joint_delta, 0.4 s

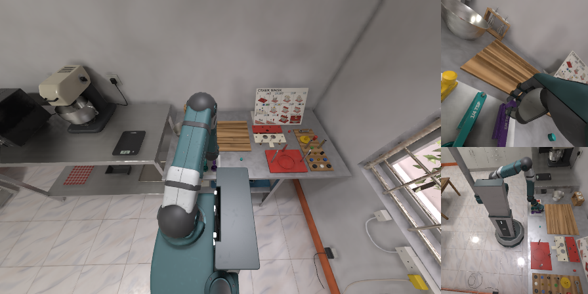R joints 101 58 120 -38 4, -16 -482 58, 3 -7 -100, -25 -97 6, 7, tips 15 37 124, 25 60 125, 5 58 124. Torso joints 779. Base. Head -90 53. Camera -60 99 922, 0 -60 -80, -100 0 0

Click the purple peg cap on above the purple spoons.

R500508494498500493t504528487i497485494m500486493
